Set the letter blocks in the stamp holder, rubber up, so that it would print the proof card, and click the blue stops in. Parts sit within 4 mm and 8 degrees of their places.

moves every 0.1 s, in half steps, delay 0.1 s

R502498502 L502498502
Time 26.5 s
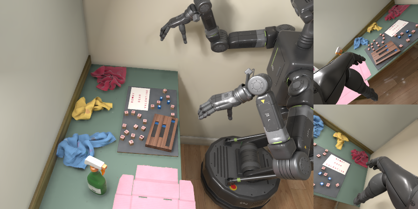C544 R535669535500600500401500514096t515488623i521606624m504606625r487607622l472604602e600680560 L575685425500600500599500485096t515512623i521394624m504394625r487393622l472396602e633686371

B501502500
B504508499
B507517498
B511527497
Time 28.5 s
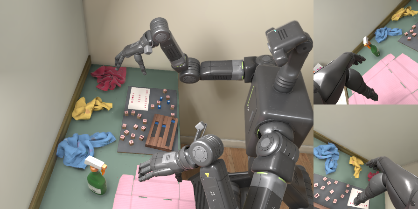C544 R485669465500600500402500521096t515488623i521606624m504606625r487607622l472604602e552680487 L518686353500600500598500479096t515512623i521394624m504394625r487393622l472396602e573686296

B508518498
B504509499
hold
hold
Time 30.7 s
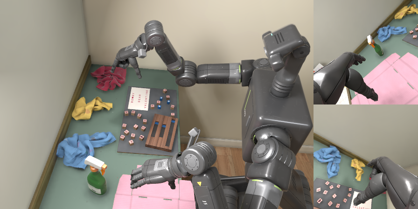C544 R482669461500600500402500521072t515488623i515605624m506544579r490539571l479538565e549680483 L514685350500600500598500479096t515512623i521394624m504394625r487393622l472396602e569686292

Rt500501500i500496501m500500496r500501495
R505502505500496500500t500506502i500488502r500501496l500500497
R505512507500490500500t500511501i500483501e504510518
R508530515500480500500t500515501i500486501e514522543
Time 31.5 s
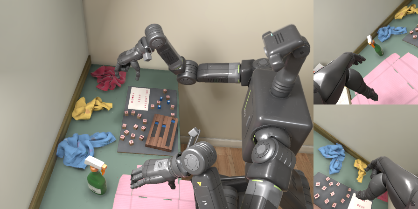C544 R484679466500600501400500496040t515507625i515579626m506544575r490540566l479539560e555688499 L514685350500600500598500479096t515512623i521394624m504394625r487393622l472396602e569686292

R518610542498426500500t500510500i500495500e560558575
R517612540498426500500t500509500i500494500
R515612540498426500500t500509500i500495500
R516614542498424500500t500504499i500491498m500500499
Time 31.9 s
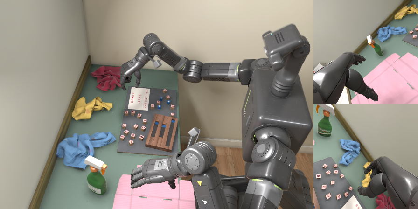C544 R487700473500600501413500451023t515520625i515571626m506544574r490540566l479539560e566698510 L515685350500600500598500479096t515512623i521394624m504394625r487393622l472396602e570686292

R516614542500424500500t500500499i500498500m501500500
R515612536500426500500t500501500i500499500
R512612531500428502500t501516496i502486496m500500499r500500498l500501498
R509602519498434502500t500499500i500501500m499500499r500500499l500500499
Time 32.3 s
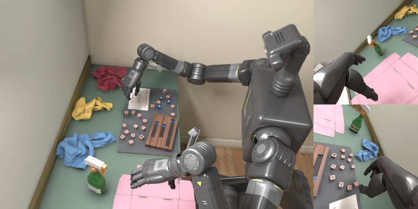C544 R489722480501600500445500416017t515523624i515567625m507544574r490540566l479539560e570703512 L514685350500600500598500479096t515512623i521394624m504394625r487393622l472396602e570686292

R506586511500444502500t499499501i499505501m499500500r500500501l500500501
R505560505500460500500t499495502m500500501r500500501
R502538502500472500500
R502520502
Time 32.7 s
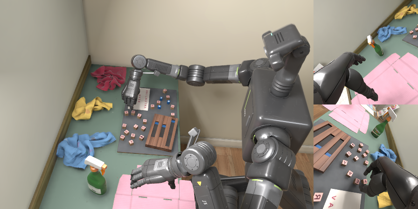C544 R490736482500600500474500404016t515525624i515567625m506544574r490540566l478539560e568703509 L514685350500600500598500479096t515512623i521394624m504394625r487393622l472396602e570686292

R502508502500494502500
R502500502
hold
hold
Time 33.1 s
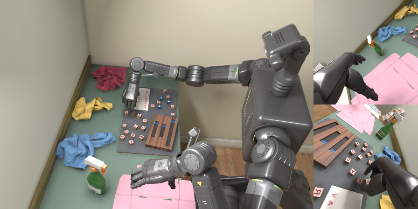C544 R490739482500600500480500402016t515525624i515568625m506544574r490540566l478539560e567702508 L515685350500600500598500479096t515512623i521394624m504394625r487393622l472396602e570686292

hold
hold
R502496502
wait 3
R502500502
R504504501
R504508501
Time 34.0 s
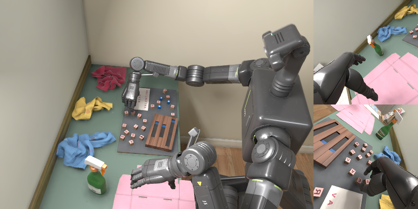C544 R490739482500600500480500402016t515525624i515568625m506544574r490540566l478539560e567702508 L514685350500600500598500479096t515512623i521394624m504394625r487393622l472396602e570686292

R504510501
R502512502
R502512502
R502512502
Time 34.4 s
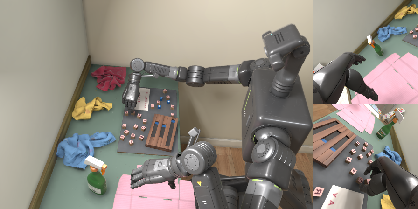C544 R490741482500600500480500402016t515525624i515568625m506544574r490540566l478539560e567703508 L514685350500600500598500479096t515512623i521394624m504394625r487393622l472396602e570686292

R502510502
R502512500
R502512500
R502512500
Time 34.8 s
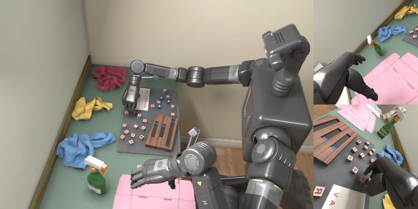C544 R490744482500600500480500402016t515525624i515568625m506544574r490540566l478539560e568704508 L514685350500600500598500479096t515512623i521394624m504394625r487393622l472396602e570686292

R502510502
R502508502
hold
hold
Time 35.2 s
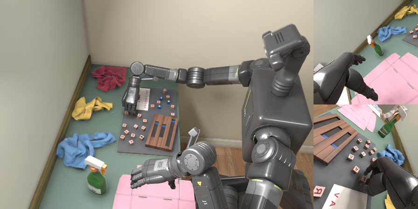C544 R490746482500600500480500402016t515525624i515568625m506544574r490540566l478539560e568704507 L514685350500600500598500479096t515512623i521394624m504394625r487393622l472396602e570686292

hold
Rt500504500i500497500
Rt500506500i500495500
Rt500506500i500495500
Rt500505500i500495500
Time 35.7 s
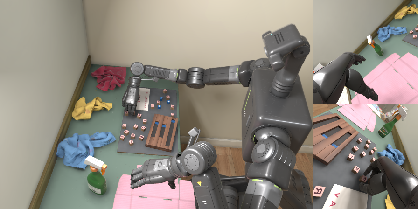C544 R490746482500600500480500402010t515530625i515565626m506544574r490540566l478539560e568704507 L514685350500600500598500479096t515512623i521394624m504394625r487393622l472396602e570686292

Rt500505500i500495500
Rt500502500
Rt500505498i501495498m500500499l501500499
Rt501509497i502490497m500500497r500500497l501500497
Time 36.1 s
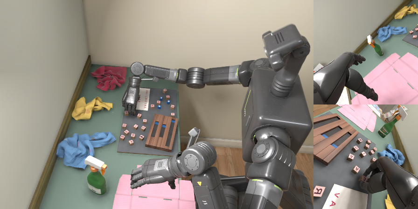C544 R490746482500600500480500402006t515532625i515562626m506544574r490540566l478539560e568704507 L514685350500600500598500479096t515512623i521394624m504394625r487393622l472396602e570686292

R502494502t501514495i502487495
R502482502t501513496i502488496m500500497r500500497l501500497
R502464500t501513496i502487496m500500497r500500497l501500497
R505444495500504500500m500500497r500500497
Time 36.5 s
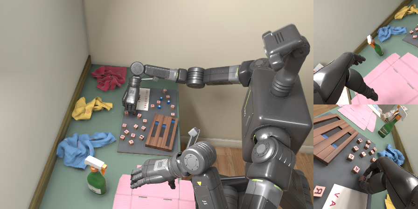C544 R490745482500600500480500402004t515533624i516560625m506544571r490540563l479539557e568704508 L514685350500600500598500479096t515512623i521394624m504394625r487393622l472396602e570686292

R514436486500514500500m500500497r500500497l500500498
R534450465502534500500m500500497r500500497l500500498
R553474445502552498500
R573492422500570498500m500500497r500501498l500501498
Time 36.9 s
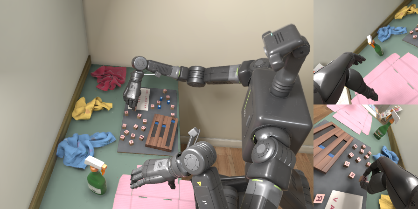C544 R494735478500600501467501406005t515533624i516560626m507544567r491540559l479539553e574709511 L514685350500600500598500479096t515512623i521394624m504394625r487393622l472396602e570686292

R581496411500580500500
R590498400500588500500t502513496m500500497r499501498
R591496395498592500500e561574456
R593496393498596502500m500501498r499501499l500501499e545572428
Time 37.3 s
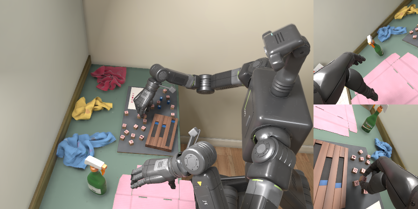C544 R509735462501600502425502434005t515533624i516560626m507544564r490541557l479540552e587723509 L515685350500600500598500479096t515512623i521394624m504394625r487393622l472396602e570686292

R593496395498596502500
R590498398500594500500e503538413
R586500402500590500500r500502499l500501500e478516420
R569504423500574500500e473506429
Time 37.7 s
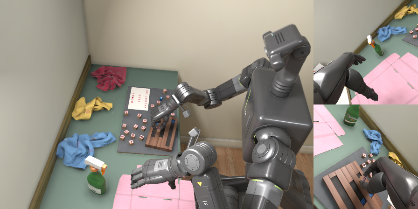C544 R526735442500600500401500489005t515533624i516560626m507545562r490542556l478541551e590731493 L515685349500600500598500479096t515512623i521394624m504394625r487393622l472396602e570686292

R548506447500552500500
R525506473500530500500
hold
R504500499
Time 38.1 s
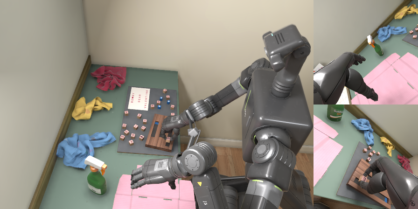C544 R534736432499600500402499521005t515533624i516560626m507545562r490543556l478542551e589733485 L515685349500600500598500479096t515512623i521394624m504394625r487393622l472396602e569686292

hold
hold
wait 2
R498500502
R498502502
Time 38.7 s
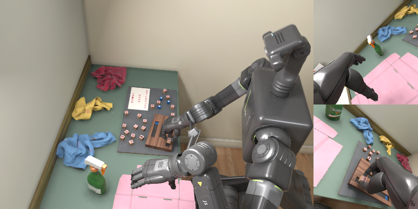C544 R534736432500600500402500521005t515533624i516560626m507545562r490543556l478542551e588733485 L515685350500600500598500479096t515512623i521394624m504394625r487393622l472396602e569686292

hold
hold
hold
R500500500500500498500
R498504500498502496500
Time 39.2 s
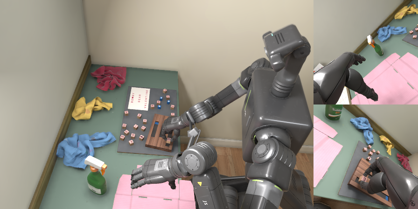C544 R534736432500600500402500521005t515533624i516560626m507545562r490543556l478542551e589733485 L515685350500600500598500479096t515512623i521394624m504394625r487393622l472396602e569686292

R498508500495504495500
R498512500495506495500
R500512500495506495500
R500510502
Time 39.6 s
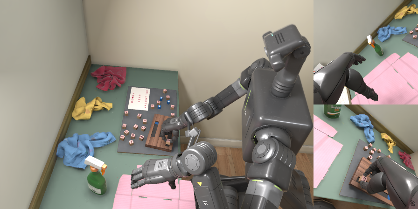C544 R534739432504600497403504524005t515533624i516560626m507545562r490543556l478542551e589734484 L515685350500600500598500479096t515512623i521394624m504394625r487393622l472396602e569686292

R500510502
R500512502
R500512500
R500512500
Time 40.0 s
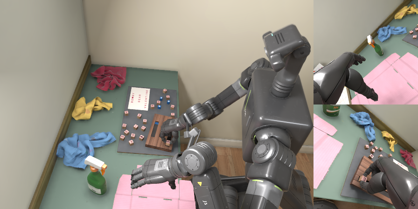C544 R534741432504600497403505524005t515533624i516560626m507545562r490543556l478542551e591734484 L515685350500600500598500479096t515512623i521394624m504394625r487393622l472396602e569686292

R500510500
hold
hold
hold
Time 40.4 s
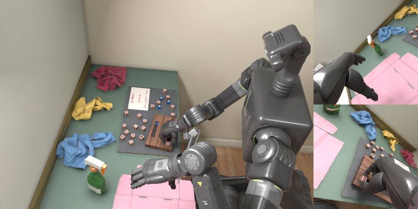C544 R533742432504600497403505524005t515533624i516560626m507545562r490543556l478542551e592735484 L515685350500600500598500479096t515512623i521394624m504394625r487393622l472396602e569686292

Rt501508498i501492498
R502502502t500501500i500499500
Rt500499500i500501500
Rt500498500i500501500
R500500500t500498500i500502500
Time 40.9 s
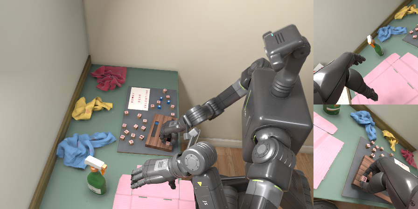C544 R533743432504600497403505524007t515531625i516562626m507545562r490543556l478542551e592735484 L515685350500600500598500479096t515512623i521394624m504394625r487393622l472396602e569686292

R500498500t500498500i499503500
R500486500t500495500i499507500m500499503r500498502l500499502
R501474504i499508500m500499504r500499504
R497462510i500504500m500499508r500497504l501498505
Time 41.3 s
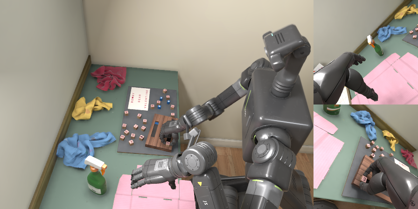C544 R534741431504600497403505524013t515527625i515567626m507544564r490542557l478541552e591734483 L515685350500600500598500479096t515512623i521394624m504394625r487393622l472396602e569686292

R497460525500498500500r500499506l500499504e503504477
R493472553500496502500i500499500r500500504l500500503e520510497
R490488582500492502500m500500502r500500504l500500502e529508539
R486498609502490502500m499500502e519486598
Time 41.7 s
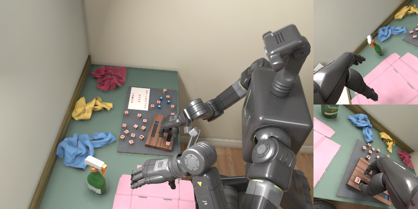C544 R533736437504600497403504523016t515525624i515569626m507544571r490541563l478540557e593735484 L515685349500600500598500479096t515512623i521394624m504394625r487393622l472396602e569686292

R483498621502490502500m499500502r500500502l501500501e523476616
R482498625502490502500m500500502l501500501e533474611
R484500623500490502500m500500502r500500501e543478595
R486498623500490502500l500499501
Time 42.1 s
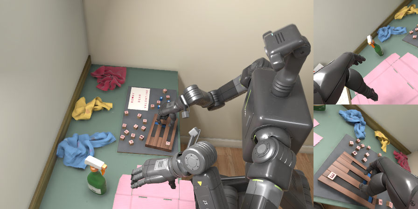C544 R529736460503600498401503516016t515525624i515569626m506543573r490541565l479540558e599731505 L515685350500600500598500479096t515512623i521394624m504394625r487393622l472396602e570686292

R484498623502490504500
R484498623502490504500
R484500623502490502500l501500501
R484506623500490502500
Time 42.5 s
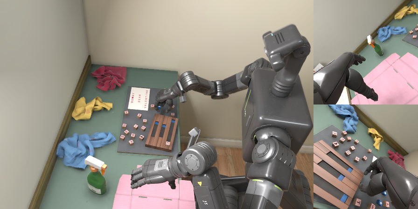C544 R526736482501600500400501509016t515525624i515569626m506543574r490540566l478539559e608726520 L515685350500600500598500479096t515512623i521394624m504394625r487393622l472396602e570686292

R484514613500492502500
R489522588500494502500
R494522559500496502500
R498516531
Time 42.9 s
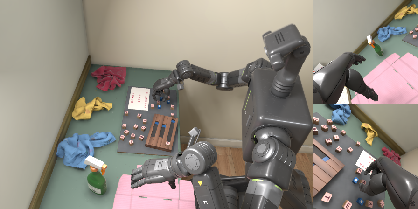C544 R523738502501600500400501504016t515525624i515569626m506543574r490540566l479539560e615721527 L515685350500600500598500479096t515512623i521394624m504394625r487393622l472396602e570686292

hold
hold
hold
hold
hold
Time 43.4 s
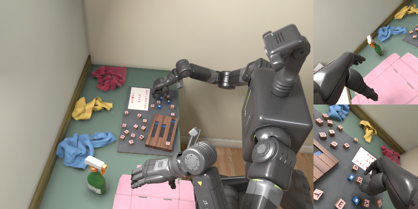C544 R523740504500600500400500504016t515525624i515569626m506543574r490540566l479539560e616721528 L515685350500600500598500479096t515512623i521394624m504394625r487393622l472396602e570686292

R500498498
hold
hold
hold
R502510500500498500500
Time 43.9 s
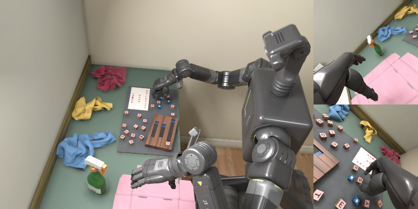C544 R523740504500600500400500504016t515525624i515569626m506543574r490540566l479539560e616721527 L515685350500600500598500479096t515512623i521394624m504394625r487393622l472396602e570686292

R502520500
R502528502
R500526502
R500522502
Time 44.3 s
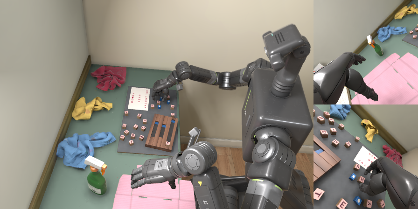C544 R523744504500600500400500503016t515525624i515569626m506543574r490540566l479539560e617722527 L515685350500600500598500479096t515512623i521394624m504394625r487393622l472396602e570686292

R500516500
hold
hold
hold
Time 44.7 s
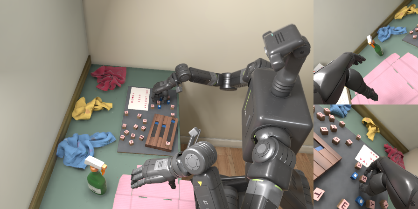C544 R523746504500600500400500503016t515525624i515569626m506543574r490540566l479539560e618723526 L515685350500600500598500479096t515512623i521394624m504394625r487393622l472396602e570686292

Rt500503500i500496500
Rt500505500i500493500
Rt500505500
Rt500505500i501493500
Rt500504500i501493500
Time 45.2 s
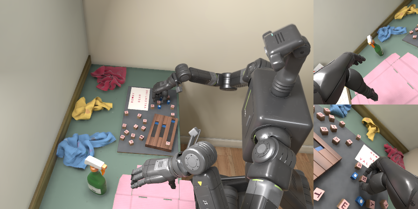C544 R523746504500600500400500503007t515531625i515562626m506543574r490540566l479539560e618723526 L515685350500600500598500479096t515512623i521394624m504394625r487393622l472396602e570686292

Rt500502500
Rt501505499i501494498l500500499
Rt501510497i501490496m500500497r500500497l500500498
R500498502t501515495i502487495l500500497
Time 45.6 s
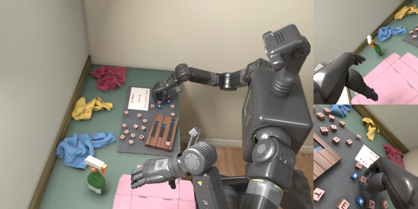C544 R523746504500600500400500503006t515531625i516559626m506543574r490540565l479539559e618723526 L515685350500600500598500479096t515512623i521394624m504394625r487393622l472396602e570686292

R500484502i502488495m500500497r500500497
R500468500t501515495i502487495m500500497r500500497l501501497
R501446494m500500497r500500497
R504436485i502486496m500500497r500500497l501501498
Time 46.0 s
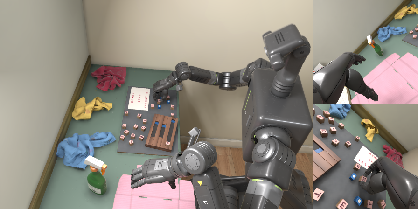C544 R523741503500600500400500503005t515532624i516559625m506544569r490540561l479540555e616721527 L515685350500600500598500479096t515512623i521394624m504394625r487393622l472396602e570686292

R507448461502504500500m500500497r500500497l500500498
R512472434500506500500
R516490405500508500500t502513496m500500497r500501497l500500498
R520496391500508500500
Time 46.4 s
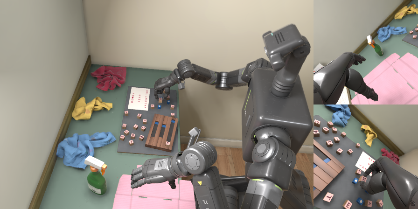C544 R525735493500600500400500506005t515532624i516559626m506544566r490540558l479540553e611723524 L515685350500600500598500479096t515512623i521394624m504394625r487393622l472396602e570686292

R521498384500508500500m500500497l500501498
R521500382500508500500
R521500382500508500500m500501498r499501499l500501499
R521498382500508500500
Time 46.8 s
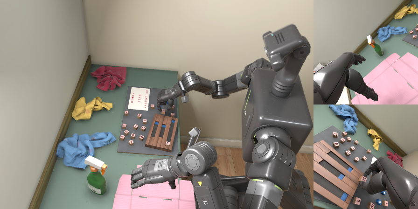C544 R529735471500600501401500512005t515532624i516559626m506544563r490541557l478541551e603729512 L515685350500600500598500479096t515512623i521394624m504394625r487393622l472396602e570686292

R521500384500510498500
R521500384500510498500r500502499
R520502389500508500500
R519504395500506500500
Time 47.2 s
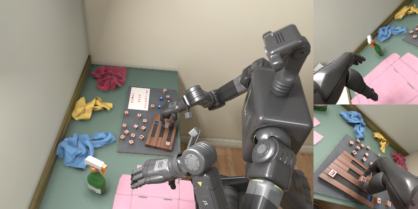C544 R532735451500600501402500517005t515532624i516559626m506545563r490543556l478542551e596733499 L515685349500600500598500479096t515512623i521394624m504394625r487393622l472396602e570686292

R515508417498506500500
R511508444
R505506475
hold
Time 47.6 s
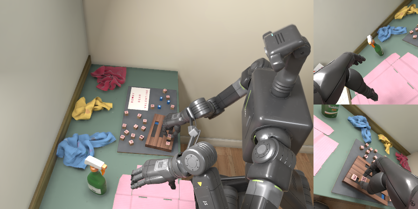C544 R535736437500600500402500521005t515532624i516559626m506545563r490543555l478542551e592735486 L515685349500600500598500479096t515512623i521394624m504394625r487393622l472396602e569686292

R500500500500500500500
hold
hold
R500502502498502500500
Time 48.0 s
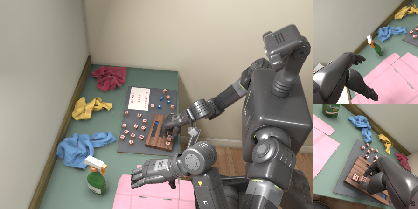C544 R535736436500600500402500521005t515532624i516559626m506545563r490543555l478542551e592735485 L515685350500600500598500479096t515512623i521394624m504394625r487393622l472396602e569686292

R498506502496502499500
R498510502496504497500
R498510502495504495500
R500510500496504497500
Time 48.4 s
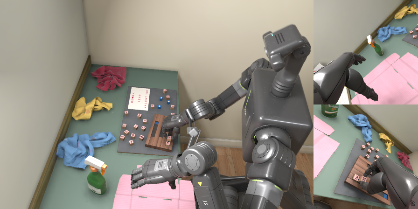C544 R534738436502600498403502523005t515532624i516559626m506545563r490543555l478542551e593736484 L515685350500600500598500479096t515512623i521394624m504394625r487393622l472396602e569686292

R500510502
R500510502
R500510502
R500510500
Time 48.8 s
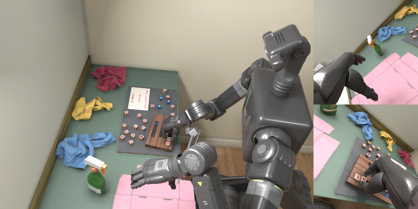C544 R534740436502600497403503524005t515532624i516559626m506545563r490543555l478542551e595736485 L515685350500600500598500479096t515512623i521394624m504394625r487393622l472396602e569686292

R500510498
R500510498e501498504
R500510500
R500508502
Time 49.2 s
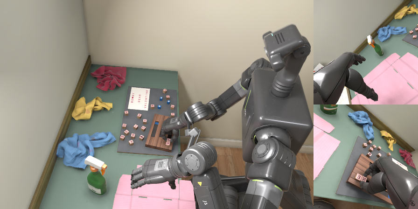C544 R534742436502600497403503524005t515532624i516559626m506545563r490543555l478542551e596736486 L515685350500600500598500479096t515512623i521394624m504394625r487393622l472396602e569686292

hold
hold
Rt501510497i502489496
Rt500503499i500496499
Rt500499500i500501500
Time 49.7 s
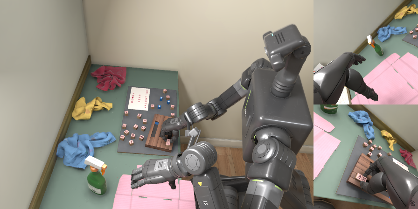C544 R534743436502600497403503523006t515532624i516559626m506545563r490543555l478542551e596736486 L515685350500600500598500479096t515512623i521394624m504394625r487393622l472396602e570686292

R502500502t500499500i500502500
Rt500499500i499502500
Rt500498500i499503500
Rt500495500i499507500m500500502r500499501l500499501
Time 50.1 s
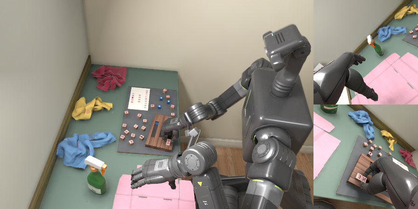C544 R534743436502600497403503523008t515530624i515561626m506545563r490543555l478542551e596736486 L515685350500600500598500479096t515512623i521394624m504394625r487393622l472396602e569686292

Rt500494500i499510499r500499502
Rt500497500i499510499m500499507r500498506l500499504
Ri500507499m500499504r500499504
R500496500m500499506r500498506l501499506
